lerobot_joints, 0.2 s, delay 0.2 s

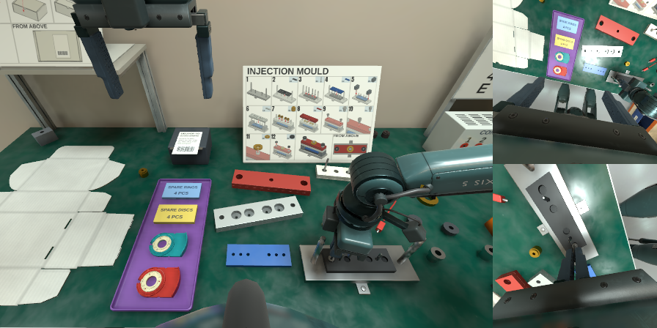R joints 101 49 -120 127 -98 68 3, 341 -184 76, 0 0 -100, -97 25 0, 5. L joints 133 31 -102 96 -53 97 -116, 401 111 394, 0 0 -100, 0 -100 0, 110. Torso joints 373. Base. Head 0 43. Camera 112 0 526, 73 0 -68, 0 -100 0
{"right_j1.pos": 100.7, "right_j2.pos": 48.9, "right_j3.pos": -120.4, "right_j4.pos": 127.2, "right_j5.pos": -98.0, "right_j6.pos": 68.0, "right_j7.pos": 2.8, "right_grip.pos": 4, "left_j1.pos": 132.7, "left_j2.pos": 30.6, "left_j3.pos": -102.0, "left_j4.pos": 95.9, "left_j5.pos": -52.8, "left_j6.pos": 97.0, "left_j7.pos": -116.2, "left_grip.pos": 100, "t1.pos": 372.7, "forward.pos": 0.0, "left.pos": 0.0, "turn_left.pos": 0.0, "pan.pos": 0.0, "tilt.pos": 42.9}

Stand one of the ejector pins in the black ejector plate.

{"right_j1.pos": 100.4, "right_j2.pos": 48.1, "right_j3.pos": -120.3, "right_j4.pos": 126.4, "right_j5.pos": -97.9, "right_j6.pos": 68.2, "right_j7.pos": 2.8, "right_grip.pos": 0, "left_j1.pos": 132.7, "left_j2.pos": 30.5, "left_j3.pos": -102.0, "left_j4.pos": 95.8, "left_j5.pos": -52.8, "left_j6.pos": 97.1, "left_j7.pos": -116.2, "left_grip.pos": 100, "t1.pos": 372.5, "forward.pos": 0.0, "left.pos": -0.1, "turn_left.pos": 0.0, "pan.pos": 0.0, "tilt.pos": 42.9}
